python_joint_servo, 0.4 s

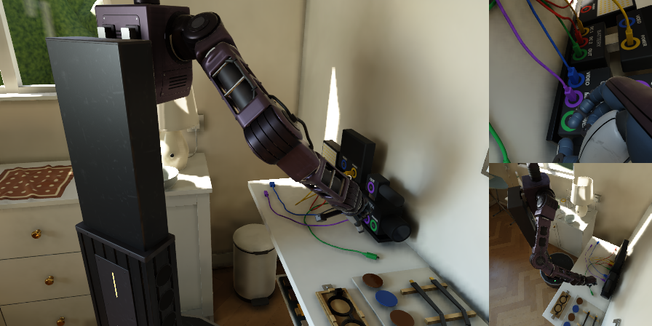R joints -47 48 18 80 -44 10 58, 236 -544 75, 22 -45 -86, 94 34 6, 5, tips 15 27 91, 15 53 92, 5 37 62, -8 34 55, -18 33 50. Torso joints 895. Base. Camera -600 -649 592, 80 46 -39, 50 -87 1
arm.servo_j([-0.823, 0.843, 0.308, 1.388, -0.763, 0.180, 1.008])
arm.gripper.move(0.005)
arm.move_thumb(0.015, 0.027, 0.091)
arm.move_index(0.015, 0.053, 0.092)
arm.move_middle(0.005, 0.037, 0.062)
arm.move_ring(-0.008, 0.034, 0.055)
arm.move_little(-0.018, 0.033, 0.050)
torso.move(0.895)
base.move(0.000, 0.000, 0.000)

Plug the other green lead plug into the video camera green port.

arm.servo_j([-0.711, 0.763, 0.305, 1.243, -0.760, 0.163, 0.974])
arm.move_thumb(0.015, 0.027, 0.090)
arm.move_little(-0.017, 0.033, 0.049)
